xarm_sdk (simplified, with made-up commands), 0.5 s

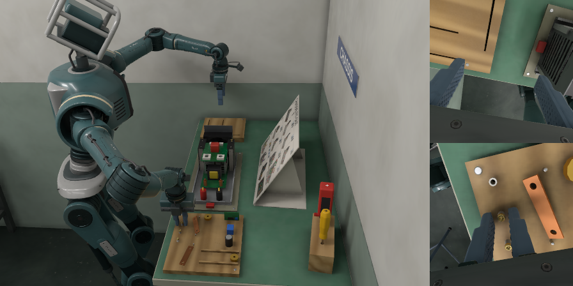R 297 -254 18, 5 11 -99, 97 -23 2, 18. L 524 298 215, 0 0 -100, -24 -97 0, 84. Base. Camera 308 -1383 995, 9 85 -51, 99 -13 -4
right.set_servo_cartesian([296.9, -254.0, 18.0, 178.7, -6.8, 77.0])
right.set_gripper_position(141)
left.set_servo_cartesian([523.8, 297.7, 215.0, 179.9, -0.2, -13.8])
left.set_gripper_position(652)
base.move(0.0, 0.0, 0.0)

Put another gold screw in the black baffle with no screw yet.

right.set_servo_cartesian([297.0, -254.0, 18.2, 178.7, -6.8, 77.0])
right.set_gripper_position(80)
left.set_servo_cartesian([523.6, 297.5, 215.1, 179.9, -0.2, -13.8])
